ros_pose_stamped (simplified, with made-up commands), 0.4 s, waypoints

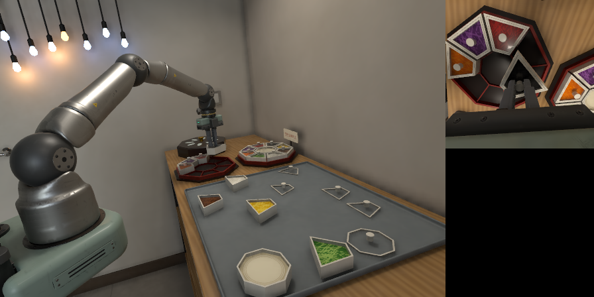R 712 52 933, -1 -2 -100, 93 -36 0, 14. Camera -183 -610 1208, 80 54 -26, 53 -84 -12
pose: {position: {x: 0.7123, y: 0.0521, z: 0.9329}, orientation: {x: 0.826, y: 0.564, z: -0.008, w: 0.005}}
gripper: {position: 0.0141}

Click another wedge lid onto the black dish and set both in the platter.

pose: {position: {x: 0.7434, y: 0.0775, z: 0.9079}, orientation: {x: 0.867, y: 0.499, z: -0.005, w: 0.006}}
gripper: {position: 0.0003}
